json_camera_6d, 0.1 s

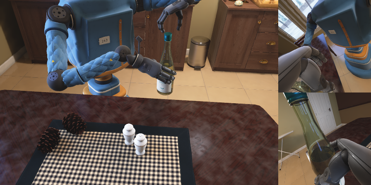R 128 -99 999, 67 16 72, 57 50 -65, 69, tips 16 5 124, 27 88 124, 6 92 125, -16 90 121. L 148 -310 1029, 0 80 60, 100 -4 6, 62, tips 17 -8 124, 27 -86 124, 6 -86 125, -16 -86 121. Camera 739, 1 -80 -60
{"right": {"position": [0.128, -0.099, 0.999], "rotation": [0.463, -0.851, -0.249, 0.575, 0.502, -0.646], "gripper": 0.069, "thumb": [0.016, 0.005, 0.124], "index": [0.027, 0.088, 0.124], "middle": [0.006, 0.092, 0.125], "ring": [-0.016, 0.090, 0.121]}, "left": {"position": [0.148, -0.310, 1.029], "rotation": [-0.074, -0.597, 0.799, 0.997, -0.044, 0.060], "gripper": 0.062, "thumb": [0.017, -0.008, 0.124], "index": [0.027, -0.086, 0.124], "middle": [0.006, -0.086, 0.125], "ring": [-0.016, -0.086, 0.121]}}

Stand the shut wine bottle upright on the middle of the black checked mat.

{"right": {"position": [0.107, -0.099, 0.951], "rotation": [0.487, -0.828, -0.278, 0.509, 0.528, -0.680], "gripper": 0.054, "thumb": [0.021, 0.034, 0.121], "index": [0.027, 0.072, 0.124], "middle": [0.006, 0.083, 0.124], "ring": [-0.017, 0.085, 0.121]}, "left": {"position": [0.151, -0.331, 1.056], "rotation": [-0.152, -0.593, 0.791, 0.988, -0.083, 0.128], "gripper": 0.062, "thumb": [0.017, -0.007, 0.124], "index": [0.027, -0.086, 0.124], "middle": [0.006, -0.086, 0.125], "ring": [-0.016, -0.086, 0.121]}}
